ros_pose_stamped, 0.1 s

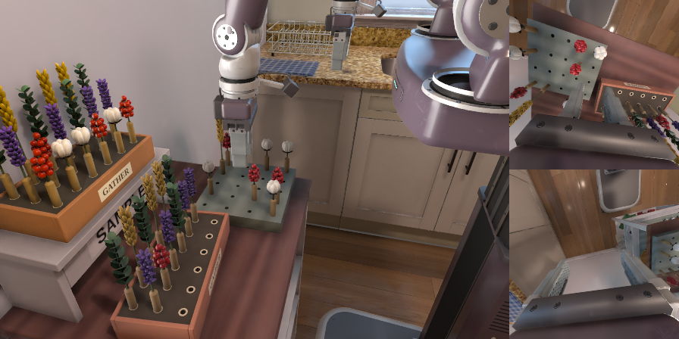R 285 -300 247, 0 0 -100, 0 100 0, 94. L 406 151 174, -1 1 -100, -19 98 1, 37. Base. Camera 196 694 511, 27 -80 -54, -95 -32 -1
right_pose: {position: {x: 0.2849, y: -0.3004, z: 0.2474}, orientation: {x: 0.000, y: -1.000, z: 0.000, w: 0.001}}
right_gripper: {position: 0.0940}
left_pose: {position: {x: 0.4062, y: 0.1512, z: 0.1741}, orientation: {x: 0.093, y: -0.996, z: -0.004, w: 0.004}}
left_gripper: {position: 0.0375}
base: {forward: 0.0000, left: 0.0000, turn_left: 0.000}

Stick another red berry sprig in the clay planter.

right_pose: {position: {x: 0.2847, y: -0.3005, z: 0.2474}, orientation: {x: 0.000, y: -1.000, z: 0.000, w: 0.000}}
left_pose: {position: {x: 0.4008, y: 0.1141, z: 0.1643}, orientation: {x: 0.093, y: -0.996, z: 0.000, w: 0.004}}
base: {forward: -0.0002, left: 0.0002, turn_left: 0.000}
